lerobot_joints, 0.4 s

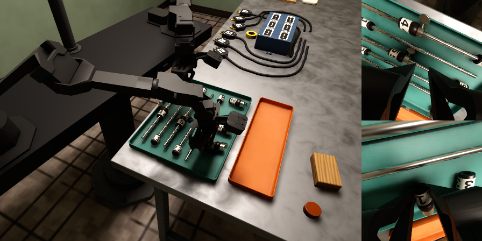R joints 34 54 45 4 65 21, 574 -106 20, 19 20 -96, -22 96 16, 22. L joints 54 47 46 -1 75 72, 416 -16 82, 14 -15 -98, -29 94 -19, 22. Camera 754 -538 587, -39 58 -72, 82 57 2
{"right_j1.pos": 34.2, "right_j2.pos": 54.4, "right_j3.pos": 45.3, "right_j4.pos": 3.8, "right_j5.pos": 64.5, "right_j6.pos": 20.9, "right_grip.pos": 33, "left_j1.pos": 54.2, "left_j2.pos": 47.4, "left_j3.pos": 46.0, "left_j4.pos": -1.3, "left_j5.pos": 74.9, "left_j6.pos": 72.2, "left_grip.pos": 34}

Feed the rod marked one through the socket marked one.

{"right_j1.pos": 34.2, "right_j2.pos": 54.5, "right_j3.pos": 45.3, "right_j4.pos": 3.8, "right_j5.pos": 64.5, "right_j6.pos": 20.9, "right_grip.pos": 18, "left_j1.pos": 56.0, "left_j2.pos": 48.0, "left_j3.pos": 44.3, "left_j4.pos": -3.6, "left_j5.pos": 76.5, "left_j6.pos": 114.2, "left_grip.pos": 34}
